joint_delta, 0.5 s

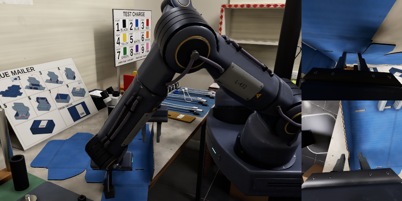R joints -16 46 15 111 -44 43 -24, 383 -24 51, 0 0 -100, 100 0 0, 39. L joints 13 54 1 94 37 45 48, 490 102 18, 0 -73 -68, 100 -1 0, 31. Torso joints 470. Base. Camera 381 771 469, 1 -95 -33, -100 -1 1

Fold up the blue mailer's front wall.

R501499500500500501498461 L488478491507495507522500 B500500500
